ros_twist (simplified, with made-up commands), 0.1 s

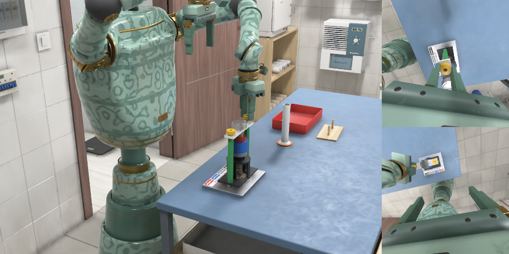R 386 -143 471, 1 0 -100, 0 -100 0, 110. L 470 16 222, 1 0 -100, 90 -43 1, 25. Base. Camera 1056 -1315 753, -48 80 -37, 86 51 -2

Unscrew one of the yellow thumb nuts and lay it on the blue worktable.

right_twist: {linear: {x: 0.000, y: 0.000, z: 0.000}, angular: {x: 0.00, y: 0.00, z: 0.00}}
right_gripper: {position: 0.110}
left_twist: {linear: {x: 0.000, y: -0.001, z: 0.110}, angular: {x: 0.00, y: 0.00, z: 0.00}}
left_gripper: {position: 0.000}
cmd_vel: {linear: {x: 0.000, y: 0.000}, angular: {z: 0.00}}
